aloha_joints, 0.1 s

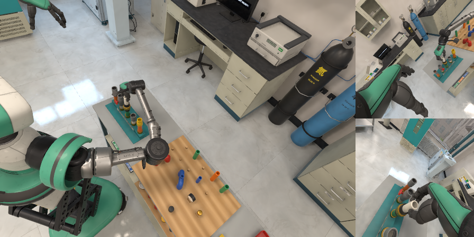R joints 74 63 -66 106 90 -62 -10, 497 -186 219, 0 2 -100, 65 76 1, 17, tips 15 30 124, 23 62 125, 6 62 125, -10 42 56, -22 42 51. L joints 103 23 -33 72 80 -114 -3, 480 133 565, 0 0 -100, -62 78 0, 96, tips 15 12 123, 21 -106 124, 4 -106 125, -13 -107 122, -28 -104 102. Torso joints 332. Base. Camera -155 -541 1111, 57 4 -82, 27 -95 15
[1.796, 0.408, -0.575, 1.249, 1.400, -1.986, -0.060, 1.00, 0.015, 0.012, 0.123, 0.021, -0.106, 0.124, 0.004, -0.106, 0.125, -0.013, -0.107, 0.122, -0.028, -0.104, 0.102, 1.290, 1.096, -1.156, 1.850, 1.575, -1.079, -0.166, 0.18, 0.015, 0.030, 0.124, 0.023, 0.062, 0.125, 0.006, 0.062, 0.125, -0.010, 0.042, 0.056, -0.022, 0.042, 0.051, 0.332, 0.000, 0.000, 0.000]

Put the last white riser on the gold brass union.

[1.796, 0.408, -0.575, 1.248, 1.400, -1.986, -0.060, 1.00, 0.015, 0.012, 0.123, 0.021, -0.106, 0.124, 0.004, -0.106, 0.125, -0.013, -0.107, 0.122, -0.028, -0.104, 0.102, 1.278, 1.096, -1.160, 1.849, 1.568, -1.065, -0.169, 0.03, 0.016, 0.040, 0.121, 0.023, 0.057, 0.123, 0.006, 0.056, 0.122, -0.011, 0.043, 0.056, -0.021, 0.042, 0.051, 0.332, 0.000, 0.000, 0.000]
